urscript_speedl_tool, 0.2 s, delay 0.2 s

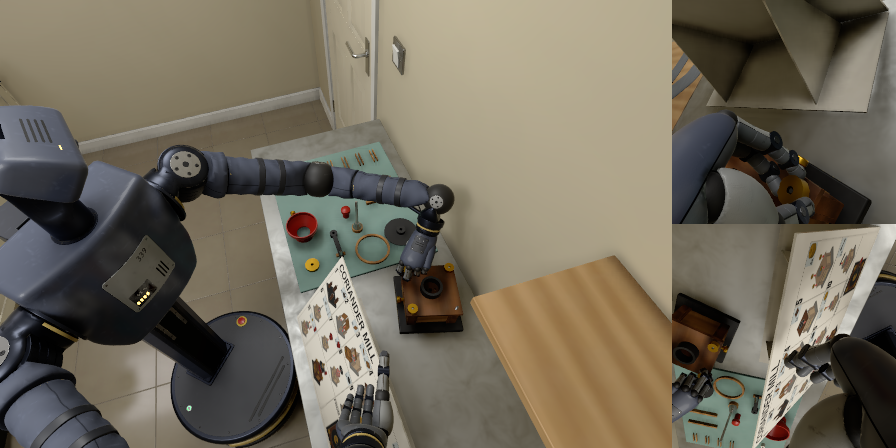R 27 645 145, 17 24 96, -10 97 -23, 96, tips 15 -12 123, 21 106 124, 4 106 125, -13 107 122, -28 104 102. L 131 908 478, 0 100 -1, 49 0 87, 12, tips 23 -30 124, 28 -59 126, 5 -56 124, -10 -43 56, -22 -42 51. Base. Camera 1019, -6 82 57, 100 7 0

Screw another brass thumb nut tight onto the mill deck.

speedl(in_tool([0.000, 0.000, 0.000, 0.00, 0.00, 0.00]), a=5) # right
rq_move(0) # right
set_thumb([0.000, 0.000, 0.000]) # right
set_index([0.000, 0.000, 0.000]) # right
set_middle([0.000, 0.000, 0.000]) # right
set_ring([0.000, 0.000, 0.000]) # right
set_little([0.000, 0.000, 0.000]) # right
speedl(in_tool([0.001, 0.001, 0.002, -0.03, -0.01, 0.34]), a=5) # left
rq_move(255) # left
set_thumb([0.000, 0.000, 0.000]) # left
set_index([0.000, 0.000, 0.000]) # left
set_middle([0.000, 0.000, 0.000]) # left
set_ring([0.000, 0.000, 0.000]) # left
set_little([0.000, 0.000, 0.000]) # left
set_base([0.000, 0.000, 0.00])
